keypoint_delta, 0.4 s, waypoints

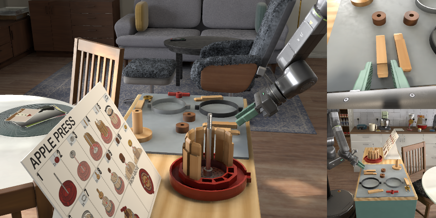R 239 501 1195, -76 64 11, 15 0 99, 33. Base. Camera 561, 0 36 93, 100 1 0

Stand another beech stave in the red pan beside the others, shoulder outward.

R490535503500501499500501499
